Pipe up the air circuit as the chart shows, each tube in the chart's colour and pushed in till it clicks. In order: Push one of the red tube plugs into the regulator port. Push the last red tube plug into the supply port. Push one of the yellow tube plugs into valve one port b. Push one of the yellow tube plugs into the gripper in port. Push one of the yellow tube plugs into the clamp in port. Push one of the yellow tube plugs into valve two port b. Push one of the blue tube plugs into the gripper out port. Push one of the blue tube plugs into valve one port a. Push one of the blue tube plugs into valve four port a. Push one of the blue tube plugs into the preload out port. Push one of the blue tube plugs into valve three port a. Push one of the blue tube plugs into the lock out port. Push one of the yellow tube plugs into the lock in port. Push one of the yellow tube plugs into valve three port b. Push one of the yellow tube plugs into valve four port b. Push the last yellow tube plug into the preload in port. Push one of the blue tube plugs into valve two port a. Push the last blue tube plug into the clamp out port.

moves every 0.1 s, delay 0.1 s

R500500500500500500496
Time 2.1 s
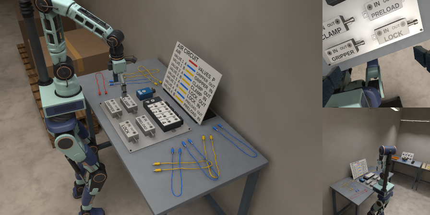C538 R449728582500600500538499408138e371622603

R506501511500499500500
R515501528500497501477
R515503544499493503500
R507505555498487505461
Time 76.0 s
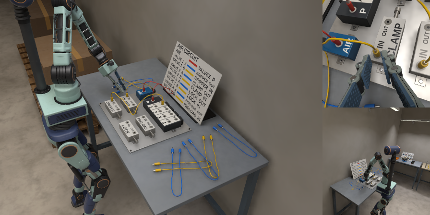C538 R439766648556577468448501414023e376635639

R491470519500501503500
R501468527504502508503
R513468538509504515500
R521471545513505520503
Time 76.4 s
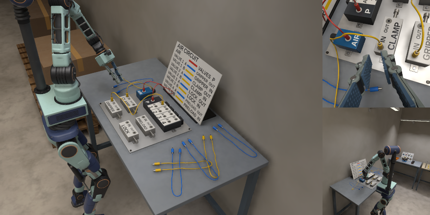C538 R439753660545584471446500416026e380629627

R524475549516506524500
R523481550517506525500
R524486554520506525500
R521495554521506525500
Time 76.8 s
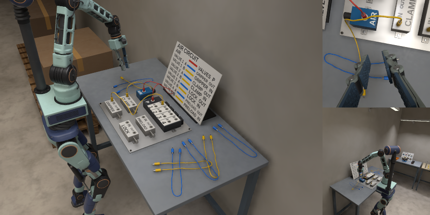C538 R448744678514598488440499420028e393631628

R518504555521506525500
R510521547521506524503
R500539535521506522503
R490549517519506519503
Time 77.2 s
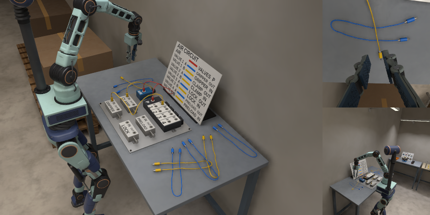C538 R453752701475595521433499426031e413642635

R484551501516505515500
R485548493512504510500
R488542491
R492529493
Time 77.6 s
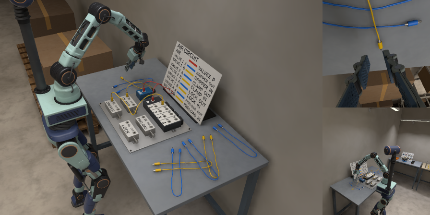C538 R447771700462585537429500429031e426650633

R496514496
hold
hold
hold
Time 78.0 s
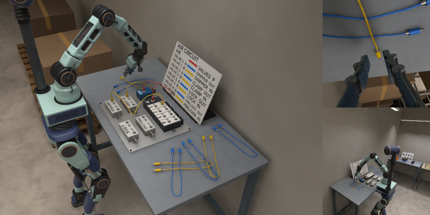C538 R446775699463585538429500429031e428651633

R493505507504501504500
R486510513508501508500
R486514514510502510500
R487515513512502511500
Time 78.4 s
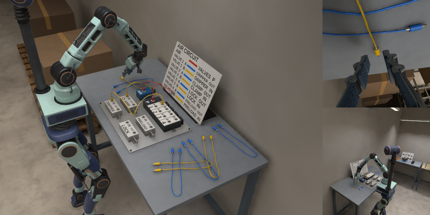C538 R442778703456577546428500430031e434656632

R488517511511502511500
R490518510509502508500
R493517507505501504500
R495515504502501502500
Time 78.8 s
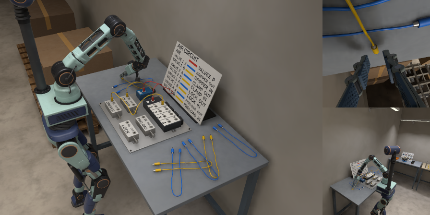C538 R437786708448565555427500432031e444667631

R498511502
R499508501
R500504500
hold
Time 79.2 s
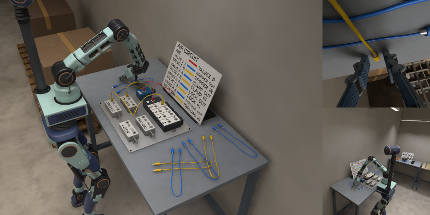C538 R437789708448564556426500432031e445670631

hold
R500503500499500500469
hold
hold
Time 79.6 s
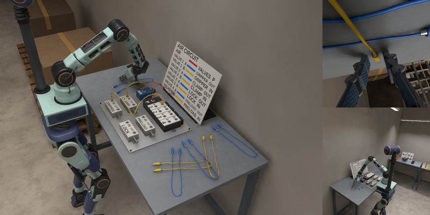C538 R437789708448564557426500432025e445670631

hold
hold
hold
R499491497
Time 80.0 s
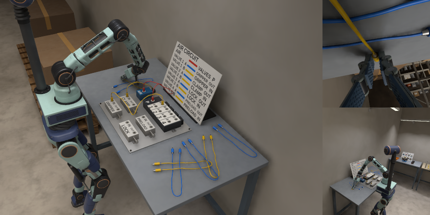C538 R437789709448564557426500432013e445670631

R501472495
R505453491498497498500
R509447483495491495500
R514448475492485492500
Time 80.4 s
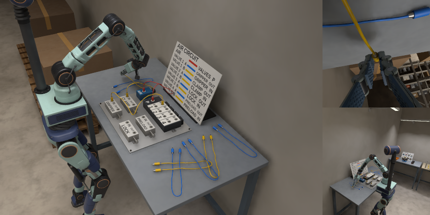C538 R439773704448568552430501429013e437657628

R519453468490481489500
R522461463490479487500
R524465459490478485500
R526471457490476483500
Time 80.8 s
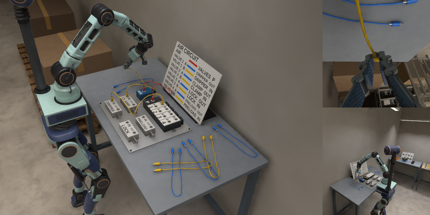C538 R448754689452583527453501412013e425645626

R527475455491475481500
R528480455493475480500
R527483455495475479500
R528486455497474478500
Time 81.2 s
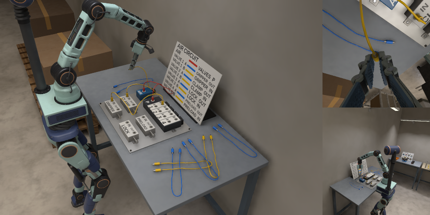C538 R461744668477597503493501400013e415637621

R529488455499474478500
R529491455501474478500
R530493454503474478500
R529495455505475479500
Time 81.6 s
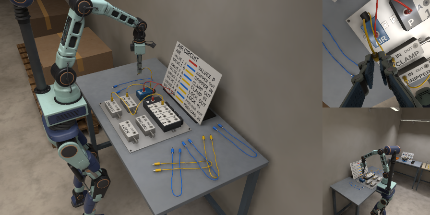C538 R472741651505600502526501403013e403628610

R530497454508475480500
R528499458509477483500
R525501464508481486500
R522503467508483487500
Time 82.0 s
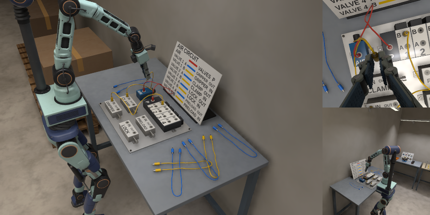C538 R484740633526594520557501418013e395625599

R521505468508484489500
R522507468508485490500e517504480
R522508469508486491500
R525513466510485490500
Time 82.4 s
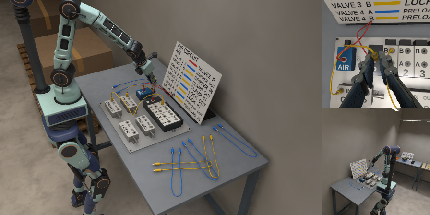C538 R493744619533587537574501433013e402627591

R529520463512484490500
R531529464510487492500
R528537473506493495500
R521538488502498497500
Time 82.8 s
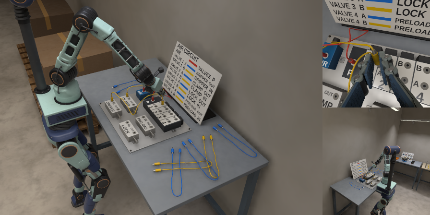C538 R505759606532577555586501449013e422638575

R514533500
R508523503
R503510503
hold
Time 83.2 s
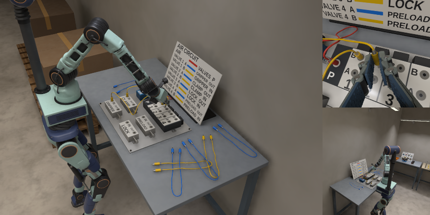C538 R509766606534577555585500448013e430644571

hold
hold
hold
R500505499
R500510498
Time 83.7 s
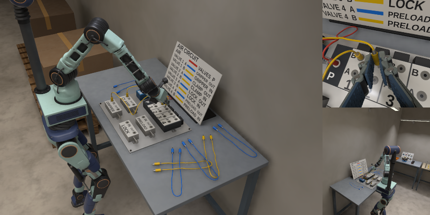C538 R508767606534577554585500448013e430644571

R501511498
R501508499
R500506500
R500505500
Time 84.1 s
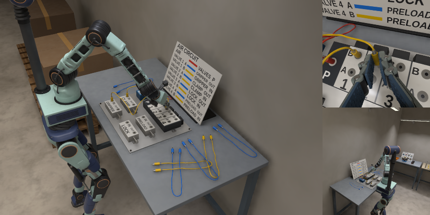C538 R509771606533577555585500448013e432647569

R500505499
R500504499
hold
hold
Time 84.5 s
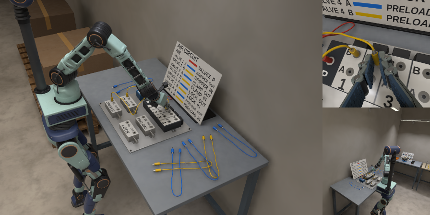C538 R509772606534577555585500448013e433648569

R500503500
R499505500
R499508499
R499509499
R499511498
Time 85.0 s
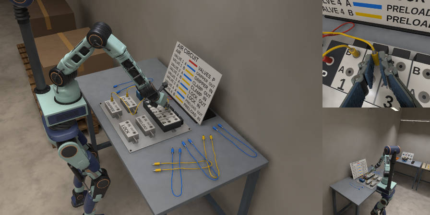C538 R509773606534576555585499448013e434648568

R498511498
R498512497
R498512497
R498512498
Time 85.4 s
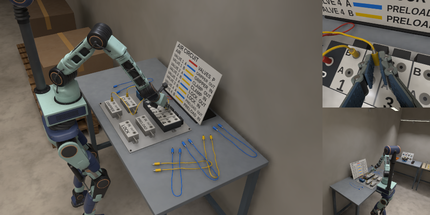C538 R509773606535576556585499448013e434649567

R499512498
R499511498
R498509498
R498506497
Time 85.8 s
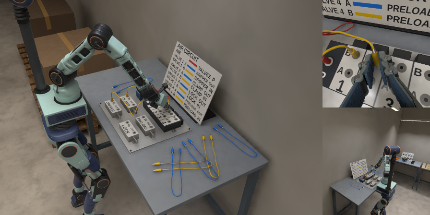C538 R509774606534576555585499448013e434649567

R498503497
R498501497
hold
hold
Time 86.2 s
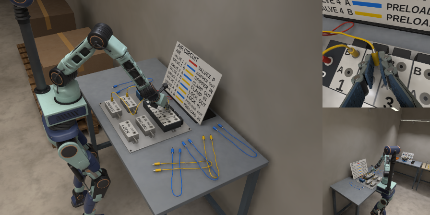C538 R509774606534577555585500448013e434649568

R500500500
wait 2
R500496500
R499493500
R499491500
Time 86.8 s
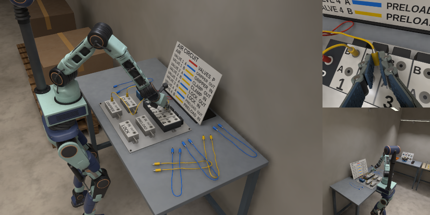C538 R509773606534577554585500448013e433648569

R500491500
R501490499
R500489499
R500492500
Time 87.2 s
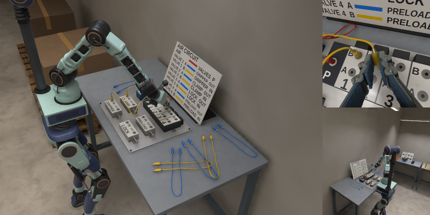C538 R509769606533577554585500448013e431645570

R500495500
hold
hold
hold
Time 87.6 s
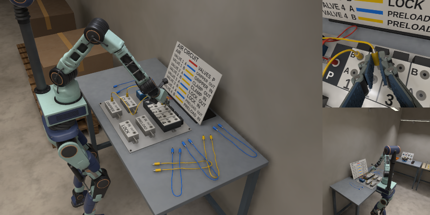C538 R508767606533577554585500448013e430644571

R501507499500500499500
R501513498
R500513498501500499500
R500509499
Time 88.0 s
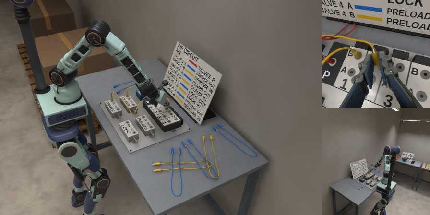C538 R509771605534576555586499448013e432647568

R500506500
R500505501
R500504500
R500504500
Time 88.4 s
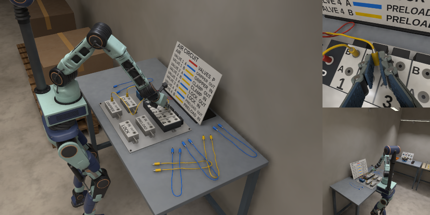C538 R509773605534576555586499448013e433648567

R500502500
hold
hold
hold
R500502499
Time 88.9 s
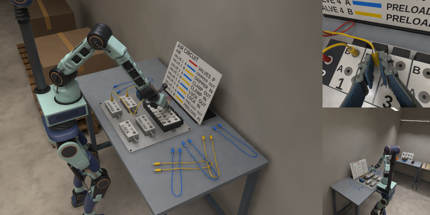C538 R509774605534576555586499448013e434649567

R500504499
R500506499
R500508498
R500509498
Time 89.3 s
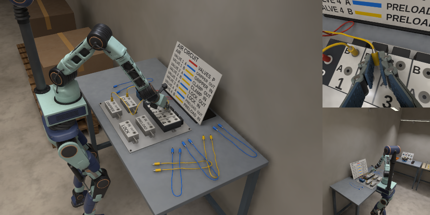C538 R509774605535576556586499448013e434649566

R500511498
R500512498
R499512497
R499510497
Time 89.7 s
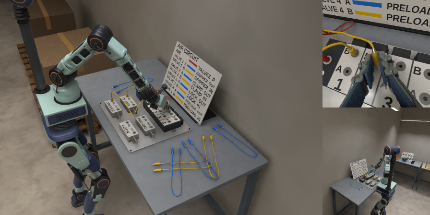C538 R509775606535575556586499449013e435650565

R499509498
R500508498
hold
R499504498
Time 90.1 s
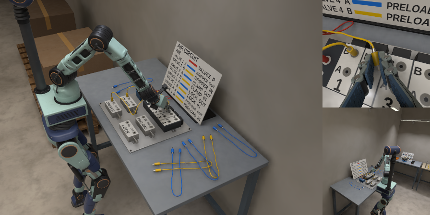C538 R509775606534576556586499449013e435651566

R499501497
R499500497
R500499498
R500499500
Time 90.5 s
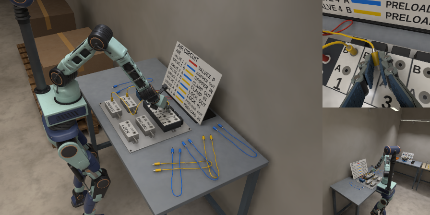C538 R509775605534576555586499448013e434650566

hold
hold
hold
R500490501497497502500
R500480502494494504500
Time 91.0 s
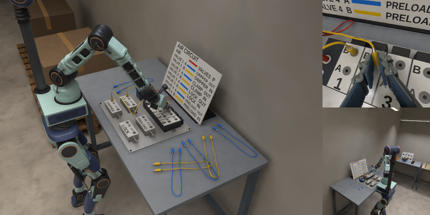C538 R509774605533577555586499450013e434649568

R499477504492491505500
R499481505491490506500
R499484505489489505500
R499485505489489504500
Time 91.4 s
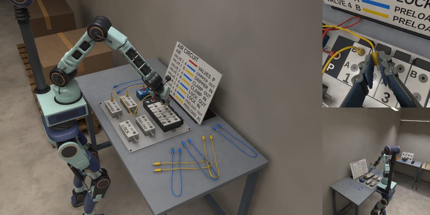C538 R508765607519586547593500463013e432643580

R498486506489490504500
R498487507489490504500
R498487509489489503500
R498487509489489503500
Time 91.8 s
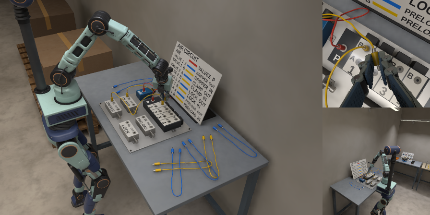C538 R508758610507594533598500480013e431642590

R497486510489490502500
R497487512489490501500
R495487516491492501500
R494489518494494501500
